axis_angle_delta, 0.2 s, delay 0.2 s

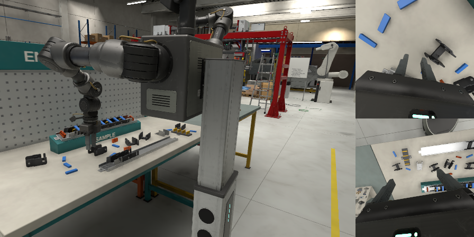R 326 -490 444, 0 0 -100, 0 100 0, 110. L 511 75 71, 4 1 -100, 27 -96 0, 33. Base. Camera -346 802 476, 45 -86 -23, -88 -47 4

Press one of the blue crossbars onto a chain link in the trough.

right position: 0.0 0.0 0.0
left position: 6.8 4.8 -0.2; rotation: 0.01 -0.04 -1.00 32.6
